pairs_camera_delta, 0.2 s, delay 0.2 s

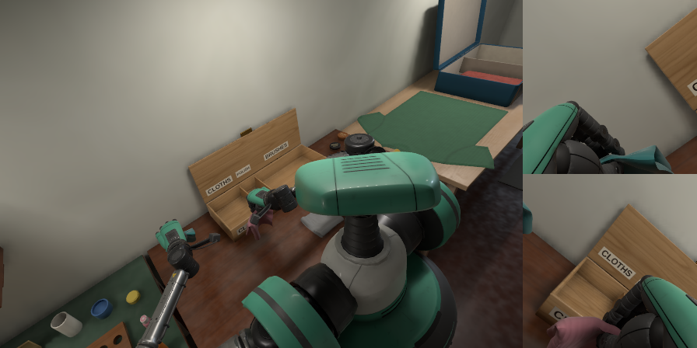R -19 138 956, -3 62 78, -68 -58 44, 0, tips 14 37 125, 20 51 126, 3 51 126, -12 47 121, -27 49 109. L -280 202 897, -19 32 93, 53 83 -17, 0, tips 15 -34 124, 24 -48 125, 3 -49 125, -13 -47 122, -28 -49 109. Base. Camera 1692, -15 -75 -65

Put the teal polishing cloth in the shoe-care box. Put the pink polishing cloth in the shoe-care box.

R: position x=+7 y=+3 z=-5 thumb thumb_x=+3 thumb_y=+25 thumb_z=-10 index index_x=-1 index_y=-16 index_z=-6 middle middle_x=+1 middle_y=-8 middle_z=-4 ring ring_x=+0 ring_y=+1 ring_z=+0 little little_x=+0 little_y=+0 little_z=+0 | L: position x=+1 y=+0 z=-1 rotation rx=+0.0 ry=+0.0 rz=+0.0 thumb thumb_x=+3 thumb_y=-23 thumb_z=-8 index index_x=-4 index_y=+12 index_z=-5 middle middle_x=+1 middle_y=+7 middle_z=-4 ring ring_x=+0 ring_y=+0 ring_z=+0 little little_x=+0 little_y=+0 little_z=+0 | base forward=+8 left=+2 turn_left=+0.0
